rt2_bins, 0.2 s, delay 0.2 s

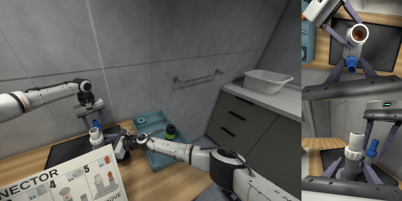R 513 270 76, 16 94 -31, 99 -17 0, 78. L 600 302 110, 0 0 -100, -67 74 0, 63. Base. Camera 160 0 567, 85 0 -53, 0 -100 0

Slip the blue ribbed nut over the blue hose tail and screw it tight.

0 124 107 135 128 128 128 100 128 128 158 128 128 128 130 128 128 128
